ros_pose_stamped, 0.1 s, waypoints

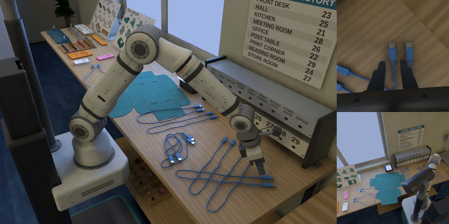R 507 -453 53, 33 -25 -91, -61 -79 0, 25. Base. Camera -147 -878 745, 45 71 -55, 84 -54 0
pose: {position: {x: 0.5068, y: -0.4535, z: 0.0530}, orientation: {x: 0.925, y: -0.317, z: 0.201, w: 0.067}}
gripper: {position: 0.0248}
base: {forward: 0.0000, left: 0.0000, turn_left: 0.000}

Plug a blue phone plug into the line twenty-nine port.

pose: {position: {x: 0.5083, y: -0.4544, z: 0.0499}, orientation: {x: 0.925, y: -0.316, z: 0.201, w: 0.067}}
base: {forward: 0.0003, left: 0.0000, turn_left: 0.000}
